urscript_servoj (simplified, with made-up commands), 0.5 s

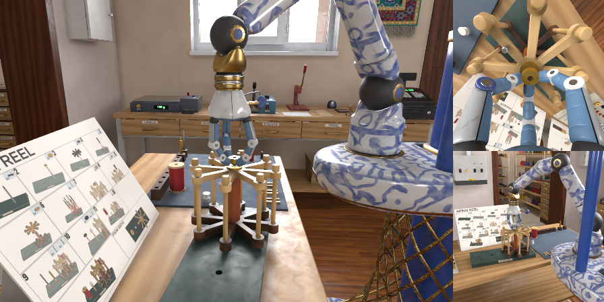R joints -32 28 0 97 1 55 -70, 461 258 198, -1 1 -100, -21 98 1, 15, tips 0 -17 145, 20 12 145, -5 4 145. Torso joints 583. Base. Camera 419 904 405, 7 -96 -28, -100 -7 0
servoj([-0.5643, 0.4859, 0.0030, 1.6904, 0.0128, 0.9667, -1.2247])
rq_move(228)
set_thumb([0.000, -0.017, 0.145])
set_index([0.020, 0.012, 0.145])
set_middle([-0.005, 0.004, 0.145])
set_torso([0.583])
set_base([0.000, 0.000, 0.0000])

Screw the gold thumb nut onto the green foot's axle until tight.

servoj([-0.7572, 0.4632, -0.2609, 1.7504, 0.1602, 0.9344, -0.2531])
rq_move(255)
set_thumb([0.001, -0.004, 0.139])
set_index([0.007, -0.002, 0.136])
set_middle([-0.001, 0.000, 0.142])
set_base([0.000, 0.000, -0.0006])
